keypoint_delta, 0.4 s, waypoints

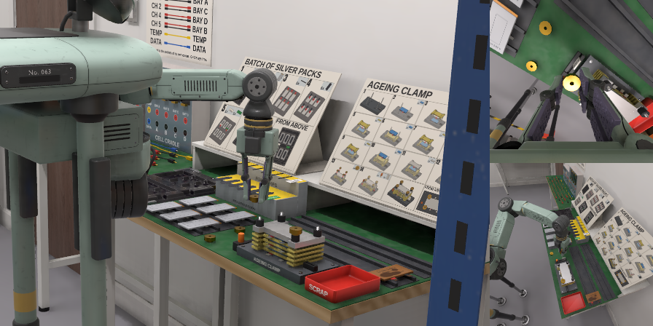R 43 496 1773, 0 100 0, 96 0 -29, 24. Base. Camera 1424, 1 23 97, 100 -4 0

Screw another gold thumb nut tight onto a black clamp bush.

R540487471512499464490499535 B500500500
